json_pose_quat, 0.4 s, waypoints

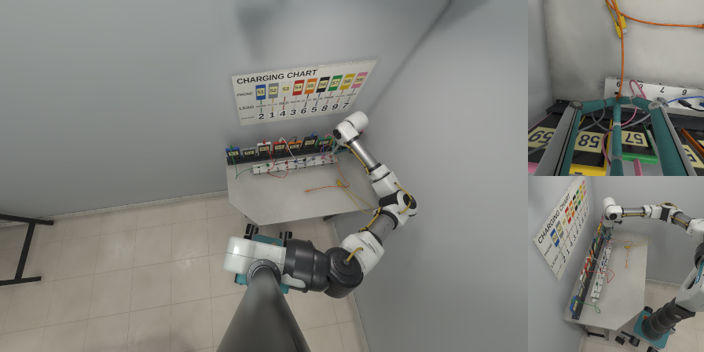R 629 -280 87, 4 -2 -100, 5 100 -1, 0, tips 0 -4 200, 5 4 201, -2 4 200. Base. Camera 38 2 1079, 35 8 -93, 20 -98 0
{"arm": {"position": [0.629, -0.280, 0.087], "rotation": [0.021, 0.026, 0.999, -0.008], "gripper": 0.000, "thumb": [0.000, -0.004, 0.200], "index": [0.005, 0.004, 0.201], "middle": [-0.002, 0.004, 0.200]}, "base": [0.000, 0.000, 0.000]}

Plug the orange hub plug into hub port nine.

{"arm": {"position": [0.630, -0.280, 0.088], "rotation": [0.028, 0.004, 1.000, -0.015], "gripper": 0.023, "thumb": [0.000, 0.015, 0.192], "index": [-0.016, -0.009, 0.190], "middle": [0.018, -0.010, 0.190]}}
